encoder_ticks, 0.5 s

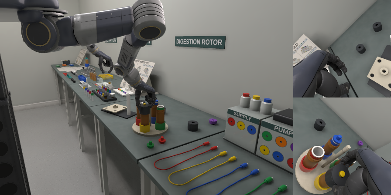R joints 28 95 -123 107 40 -55 99, 478 -87 924, 0 0 -100, 99 10 0, 44, tips 15 17 124, 24 77 125, 6 76 125, -10 40 64, -21 39 57. L joints 91 91 -94 106 85 -49 9, 453 379 1032, 0 0 -100, -99 15 0, 23, tips 15 -28 124, 24 -66 125, 6 -66 125, -10 -40 66, -22 -39 60. Torso joints 636. Base. Camera 26 -891 1245, 48 83 -29, 87 -50 -1
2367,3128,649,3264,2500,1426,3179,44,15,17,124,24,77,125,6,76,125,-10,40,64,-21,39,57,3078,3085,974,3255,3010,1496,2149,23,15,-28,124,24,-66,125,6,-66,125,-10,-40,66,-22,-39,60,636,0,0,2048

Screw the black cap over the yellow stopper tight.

2192,3016,764,3094,2680,1000,3572,28,17,39,120,22,65,124,6,66,123,-10,40,59,-21,40,54,3074,3085,972,3252,3008,1496,2151,23,15,-28,124,24,-65,125,6,-66,125,-10,-40,66,-21,-39,60,636,0,0,2048
